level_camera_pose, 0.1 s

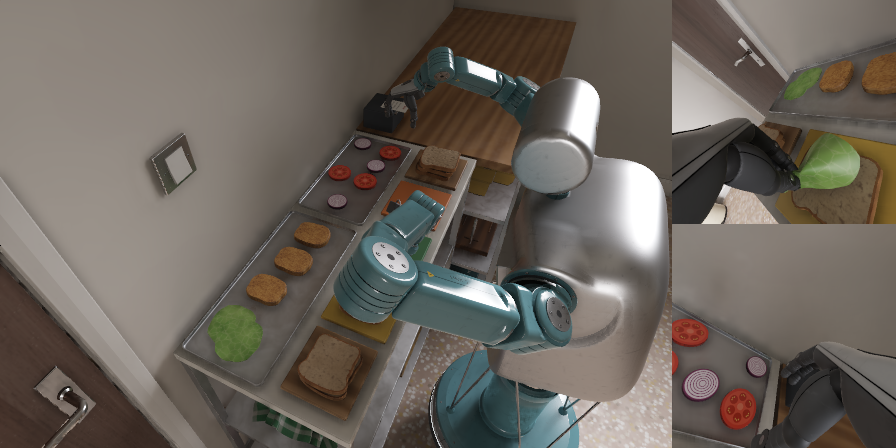R 167 719 1149, 0 100 0, -70 0 71, 78, tips 15 0 124, 21 93 126, 4 94 125. L 47 783 556, 0 100 0, 83 0 56, 0, tips 16 -40 126, 21 -54 126, 4 -51 126. Base. Camera 864, -3 71 70, 100 4 0
R542680537500600500430500571078t500500500i500500500m500500500 L512696389500600500583500556000t500500500i500500500m500500500 B500500500

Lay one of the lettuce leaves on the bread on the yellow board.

R542680537500600500430500571079m500499500 L512696389500600500583500556028t499523501i500477502m499473502
